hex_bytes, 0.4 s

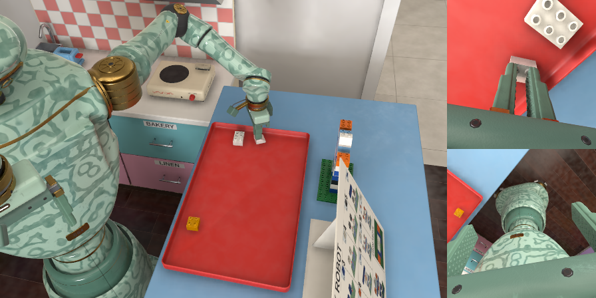R -305 491 296, 0 100 0, -75 0 -67, 110. L 55 924 935, 1 100 0, -22 0 98, 13. Base. Camera 964, -4 73 69, 100 6 0

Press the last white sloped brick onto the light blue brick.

8008008008008008000008077ED7C1800800800E34800800800
